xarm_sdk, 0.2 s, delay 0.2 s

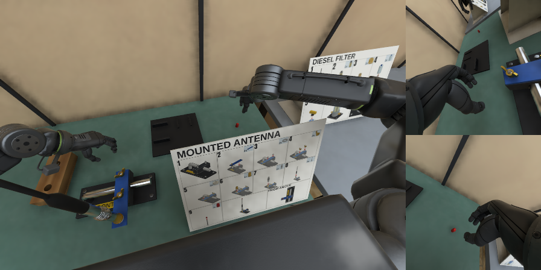R 494 -267 164, -1 1 -100, 95 -33 -2, 24, tips 13 22 104, 20 58 105, 5 59 105, -8 34 55, -18 33 50. L 442 240 116, 0 0 -100, -50 86 0, 40, tips 12 -13 104, 20 -65 105, 5 -66 105, -8 -34 55, -18 -33 50. Base. Head -14 55. Camera 123 -18 583, 56 -14 -82, -24 -97 0
right.set_servo_cartesian([493.9, -266.8, 163.6, -179.0, -0.5, 71.0])
right.set_gripper_position(254)
right.move_thumb(12.9, 22.2, 103.6)
right.move_index(19.8, 58.5, 105.1)
right.move_middle(5.3, 59.3, 104.7)
right.move_ring(-8.2, 33.7, 55.0)
right.move_little(-17.7, 32.8, 49.8)
left.set_servo_cartesian([441.9, 239.8, 116.1, 179.9, 0.1, -149.9])
left.set_gripper_position(423)
left.move_thumb(12.4, -12.8, 104.2)
left.move_index(19.5, -65.3, 105.0)
left.move_middle(5.2, -65.6, 104.8)
left.move_ring(-8.4, -33.9, 55.2)
left.move_little(-18.0, -32.8, 49.8)
base.move(0.0, 0.0, 0.0)
head.move(-13.9, 54.9)

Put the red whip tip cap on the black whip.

right.set_servo_cartesian([513.1, -274.1, 115.1, -179.2, 0.1, 40.9])
right.set_gripper_position(288)
right.move_thumb(12.9, 19.2, 104.6)
right.move_index(19.8, 59.5, 105.1)
right.move_middle(5.3, 59.3, 105.7)
right.move_ring(-8.2, 33.7, 56.0)
right.move_little(-17.8, 32.7, 50.5)
left.set_servo_cartesian([442.2, 240.4, 115.9, 179.9, 0.0, -149.9])
left.move_thumb(12.4, -12.9, 104.2)
left.move_index(19.6, -65.3, 105.1)
left.move_middle(5.2, -65.7, 104.7)
left.move_ring(-8.8, -34.5, 54.4)
left.move_little(-17.8, -32.9, 49.9)
